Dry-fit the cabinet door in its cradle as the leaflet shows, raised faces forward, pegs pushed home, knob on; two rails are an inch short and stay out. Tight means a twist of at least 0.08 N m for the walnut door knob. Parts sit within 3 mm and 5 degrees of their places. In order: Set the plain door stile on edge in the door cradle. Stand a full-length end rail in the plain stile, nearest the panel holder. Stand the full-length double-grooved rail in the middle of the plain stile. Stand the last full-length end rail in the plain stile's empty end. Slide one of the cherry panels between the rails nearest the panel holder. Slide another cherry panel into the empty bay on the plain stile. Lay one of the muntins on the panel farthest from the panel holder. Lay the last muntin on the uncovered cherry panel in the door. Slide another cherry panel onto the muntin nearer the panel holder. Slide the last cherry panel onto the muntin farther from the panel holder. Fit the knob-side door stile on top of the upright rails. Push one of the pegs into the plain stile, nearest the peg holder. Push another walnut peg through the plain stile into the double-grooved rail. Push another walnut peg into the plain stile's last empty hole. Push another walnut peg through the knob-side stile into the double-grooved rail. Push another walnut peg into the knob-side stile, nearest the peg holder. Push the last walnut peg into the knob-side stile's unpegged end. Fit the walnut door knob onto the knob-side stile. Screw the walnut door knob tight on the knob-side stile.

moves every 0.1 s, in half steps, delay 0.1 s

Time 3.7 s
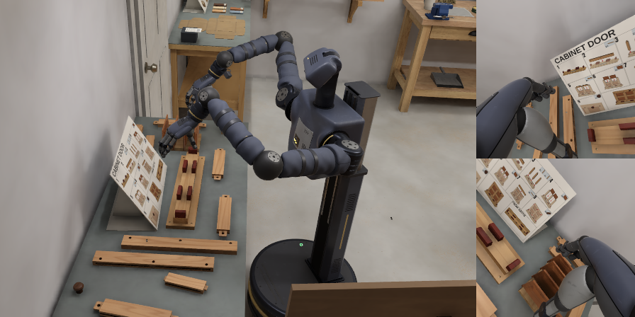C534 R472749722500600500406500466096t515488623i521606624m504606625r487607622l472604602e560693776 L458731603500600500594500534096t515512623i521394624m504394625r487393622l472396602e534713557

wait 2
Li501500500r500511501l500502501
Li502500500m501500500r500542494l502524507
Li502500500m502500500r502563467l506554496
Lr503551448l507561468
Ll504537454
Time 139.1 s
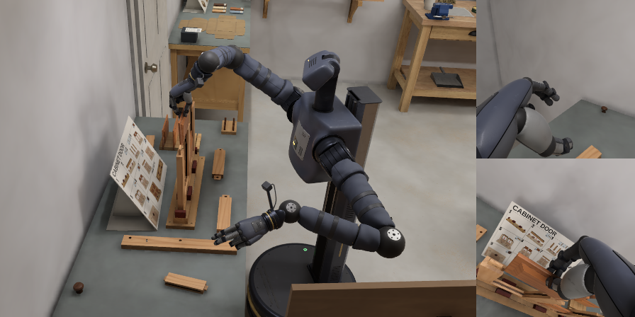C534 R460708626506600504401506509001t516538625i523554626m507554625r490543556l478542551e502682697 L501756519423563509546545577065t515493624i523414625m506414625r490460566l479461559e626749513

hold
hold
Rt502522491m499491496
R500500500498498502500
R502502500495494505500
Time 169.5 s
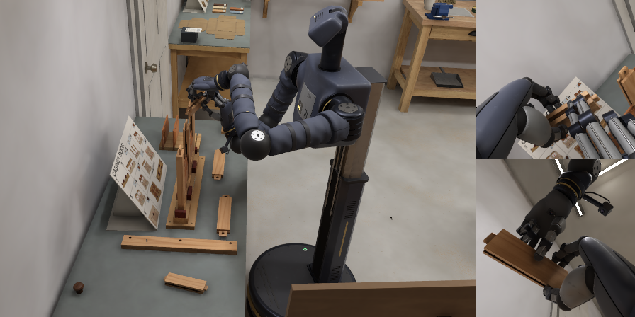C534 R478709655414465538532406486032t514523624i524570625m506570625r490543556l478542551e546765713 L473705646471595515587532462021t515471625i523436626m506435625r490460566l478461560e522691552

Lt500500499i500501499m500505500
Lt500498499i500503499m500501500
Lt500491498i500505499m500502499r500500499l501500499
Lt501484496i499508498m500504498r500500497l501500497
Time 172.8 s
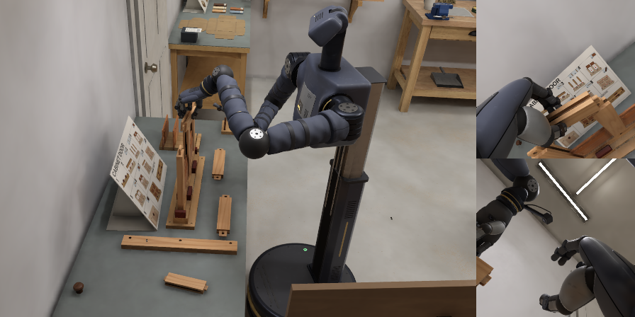C534 R492714672407464507534408480058t514510624i524583625m506583625r490540566l478539559e555749751 L463716631494600502599506490017t515469624i523438626m506437625r490458556l478458551e521691555

R468512585525490475500 L481538476495484489500
R459516592522492469500 L493528491497492494500
R455520590515496462500 L498512498
R448524583506502455500
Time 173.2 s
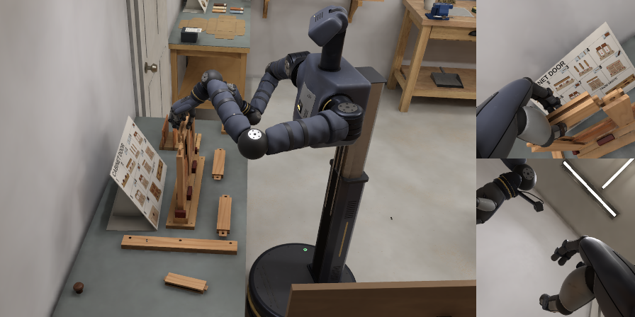C534 R483719691401487495514407466058t515510624i524583625m506583625r490540566l478539559e554719772 L460722628500600500600500497017t515469624i523438626m506437625r490458556l478458551e521693556

R441528576500506450500
R434530569495512448500
R427532562491516447500
R426530552491518449500
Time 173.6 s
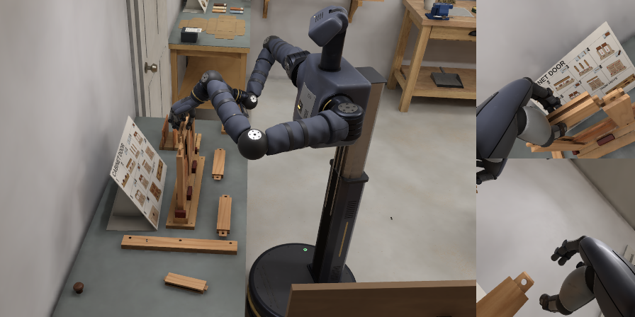C534 R468727706403526501475408469058t515510624i524583625m506583625r490540566l478539559e549695777 L460722627500600500600500497017t515469624i523438626m506437625r490458556l478458551e521693556

R429526543492520453500
R442520532493518461500
R456514522495512472500
R473508513496508484500
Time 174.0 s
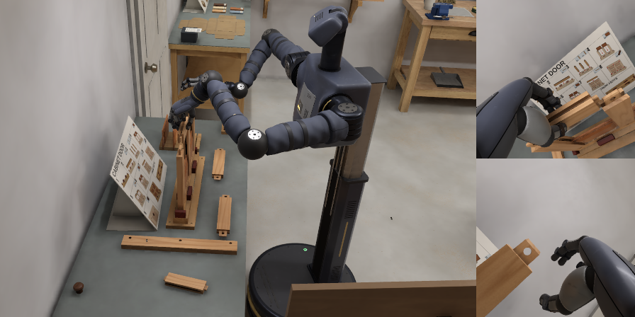C534 R455732713416553510447419477058t515510624i524583625m506583625r490540566l478539559e548691776 L460722627500600500600500497017t515469624i523438626m506437625r490458556l478458551e521693556

R489504505497504492500
hold
hold
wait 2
L500502498510500501500
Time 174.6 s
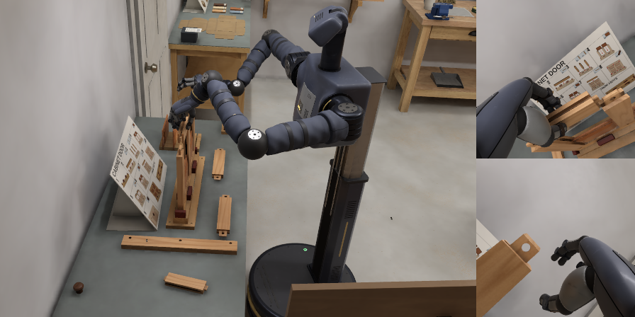C534 R454733714418556510443420479058t515510624i524583625m506583625r490540566l478539559e548692776 L460722627500600500600500497017t515469624i523438626m506437625r490458556l478458551e521693556

L501508496518500502500
L501516496514500502500e511520478
L502518498506500501500e505510491
L502514500
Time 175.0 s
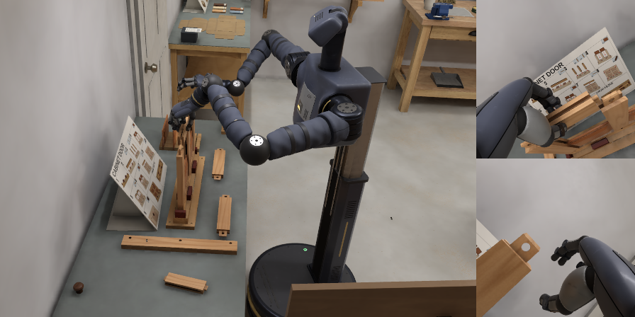C534 R454733714418556510443420479058t515510624i524583625m506583625r490540566l478539559e548692776 L460725627499600509600501497017t515469624i523438626m506437625r490458556l478458551e523697552

hold
hold
L500498500
hold
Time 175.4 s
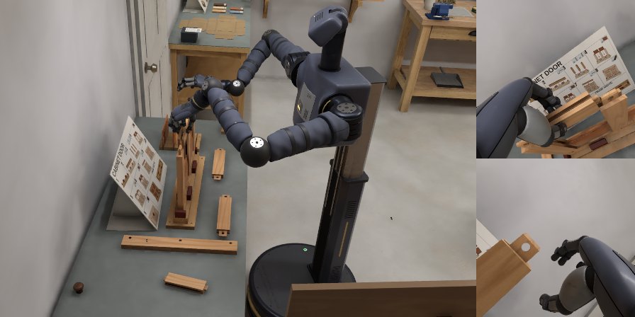C534 R454733714418556510443420479058t515510624i524583625m506583625r490540566l478539559e548692776 L460726627499600510600501497017t515469624i523438626m506437625r490458556l478458551e523698552

hold
hold
hold
L500504500
L500508500
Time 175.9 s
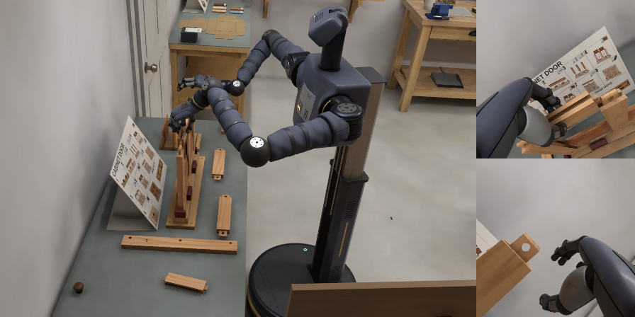C534 R454733714418556510444420479058t515510624i524583625m506583625r490540566l478539559e548692776 L460726627499600510600501497017t515469624i523438626m506437625r490458556l478458551e523698552

L500508498
L502506498
L502506498
L500504498498500500500
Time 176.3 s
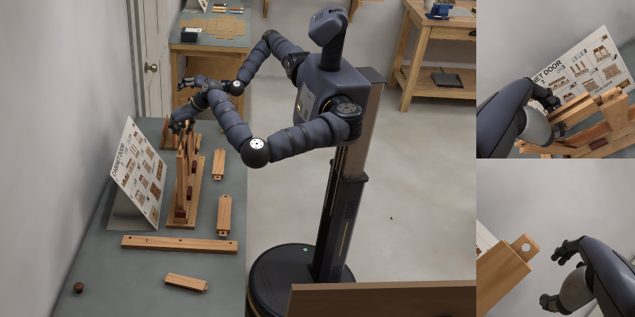C534 R454733714418556510443420479058t515510624i524583625m506583625r490540566l478539559e548692776 L460728627499600510600501497017t515469624i523438626m506437625r490458556l478458551e523699552

L500504500494500499500
L500504502492500499500
L501506504494500501500
L501506504
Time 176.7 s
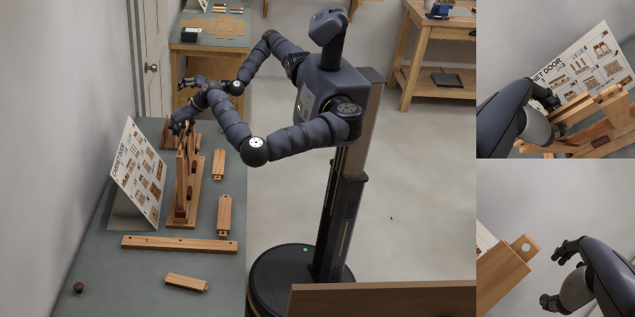C534 R454733714418556510443420479058t515510624i524583625m506583625r490540566l478539559e548692776 L460729627499600505600501497017t515469624i523438626m506437625r490458556l478458551e522698553

L502508502
L502508500
L500510500t503483495i498512496r500499499
L500508500
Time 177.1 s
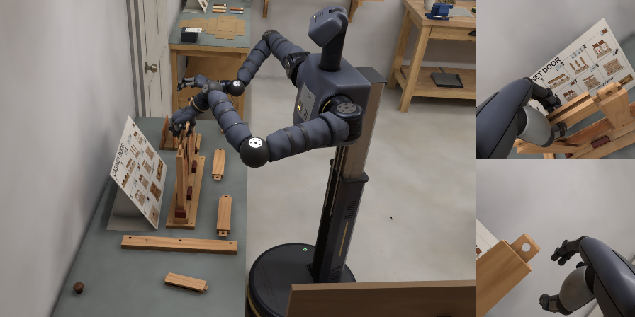C534 R454733714418556510444420479058t515510624i524583625m506583625r490540566l478539559e548692776 L460731627499600505600501497017t515469624i523438626m506437625r490458556l478458551e522699554

L500504500
hold
hold
L500522500
L500546500500502498500
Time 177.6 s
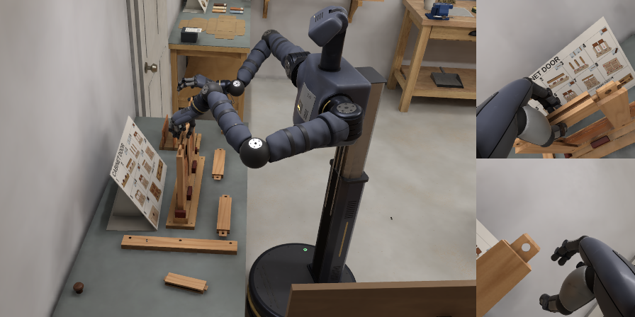C534 R454733714418556510444420479058t515510624i524583625m506583625r490540566l478539559e548692776 L460732628499600505600501497017t515470624i523438626m506437625r490457556l478458551e523701554

L500558498
L500560498e507524495
L502560500
L502556500
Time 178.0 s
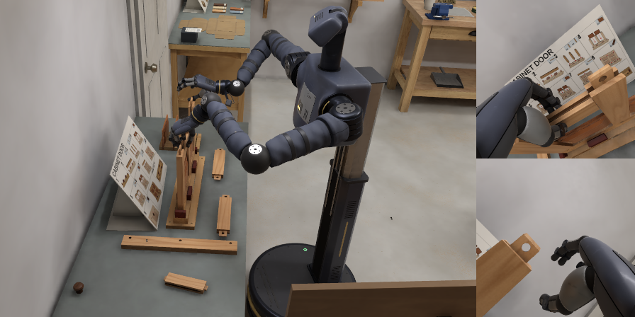C534 R454733714418556510443420479058t515510624i524583625m506583625r490540566l478539559e548692776 L460745627500600505600500496017t516470624i523438626m506438625r490457556l478458551e524707553

L500550500
L500542500
L502534500
L500524500
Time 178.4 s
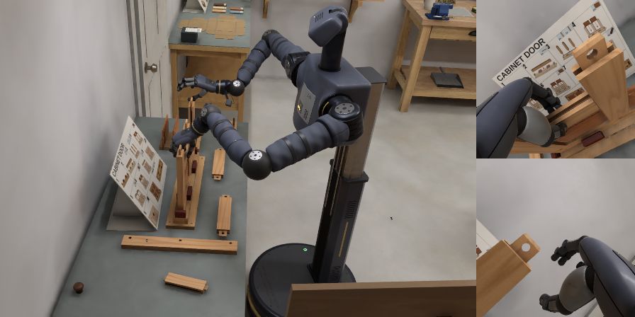C534 R454733714418556510443420479058t515510624i524583625m506583625r490540566l478539559e548692776 L460756628500600505600500496017t516470624i523438626m506438625r490457556l478458551e526712554

L500518498
L500514500
L500512500
L502510500
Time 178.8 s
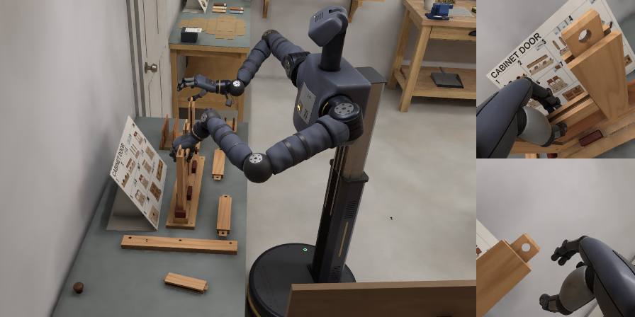C534 R454733714418556510444420479058t515510624i524583625m506583625r490540566l478539559e548692776 L460760627500600505600500496017t516470624i523438626m506438625r490457556l478458551e526714554

hold
hold
hold
R491520511498502488500 Lt501491498i500506498m500504498
